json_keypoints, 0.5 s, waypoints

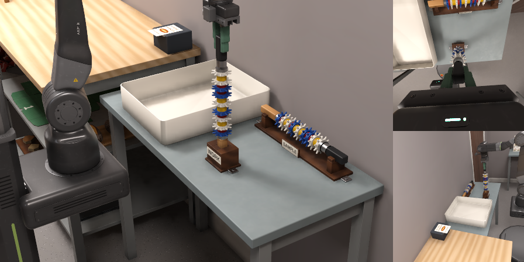R 456 -157 368, 0 0 -100, -1 -100 0, 24. Base. Camera -380 -1478 979, 43 76 -49, 86 -51 -4
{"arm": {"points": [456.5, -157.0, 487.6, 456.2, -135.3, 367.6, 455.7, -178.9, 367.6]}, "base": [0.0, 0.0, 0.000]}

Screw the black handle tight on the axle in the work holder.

{"arm": {"points": [456.7, -157.1, 487.2, 455.5, -127.0, 367.3, 455.8, -186.6, 367.1]}, "base": [0.1, 0.0, 0.000]}
